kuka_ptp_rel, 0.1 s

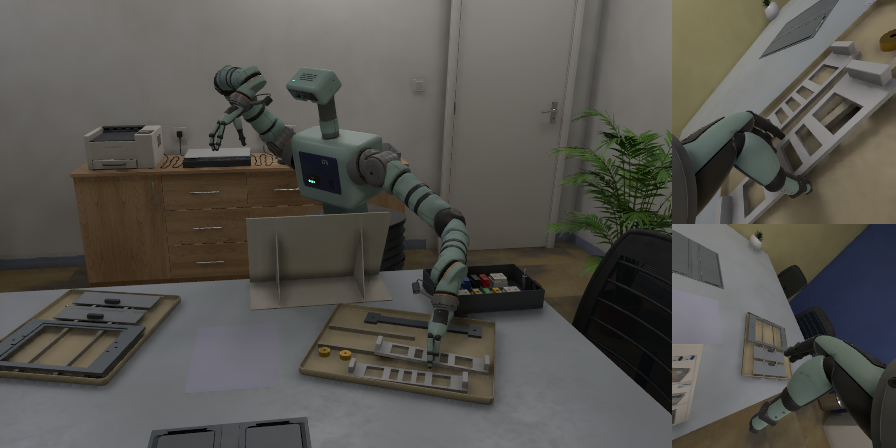R joints 148 47 -94 93 -106 95 -132, 486 4 449, 0 0 -100, 100 0 0, 81, tips 13 -10 103, 18 89 104, 3 90 105. L joints 6 67 13 63 84 -57 17, 433 704 23, 3 -6 -100, -87 -50 1, 43, tips 13 -2 104, 13 -77 105, 5 -37 62. Torso joints 190. Base. Camera 1443 1364 742, -68 -66 -31, -70 72 0

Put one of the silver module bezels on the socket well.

L: PTP_REL {A1 -0.03, A2 0.02, A3 -0.02, A4 0.15, A5 -0.07, A6 -0.03, A7 0.19}
L: GRIP(43.1)
